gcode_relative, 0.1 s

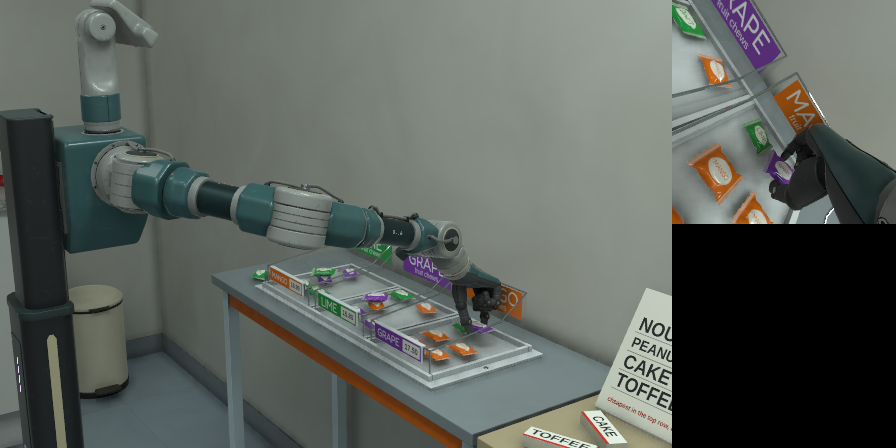R 639 -435 42, 5 -20 -98, 96 29 -1, 19, tips 15 23 124, 15 70 125, 7 44 67, -10 41 60, -22 40 54. Base. Camera -481 -1747 713, 50 82 -26, 85 -52 -1

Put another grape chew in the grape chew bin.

G91 G1 X-6.9 Y20.8 Z22.4 A0.1 B0.1 C-1.7 S4.3
M100 (index) 1.0 0.0 0.0
M100 (middle) 0.0 0.0 1.5
